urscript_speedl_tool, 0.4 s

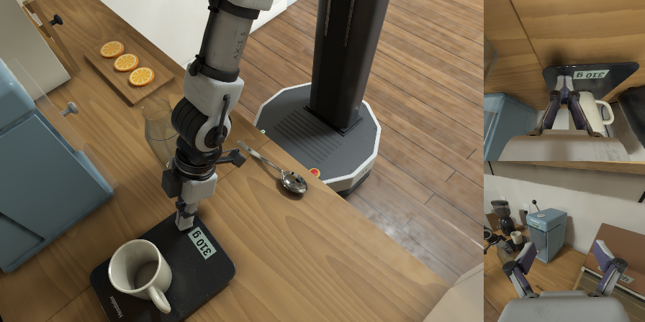R -410 215 719, -34 7 -94, -93 -16 32, 96. L -166 595 252, -31 90 -31, 58 -8 -81, 0. Camera 631, -9 84 53, 99 10 0

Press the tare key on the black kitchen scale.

speedl(in_tool([0.000, 0.000, 0.000, 0.00, 0.00, 0.00]), a=5) # right
rq_move(0) # right
speedl(in_tool([-0.005, 0.002, -0.011, 0.00, 0.00, 0.00]), a=5) # left
rq_move(255) # left
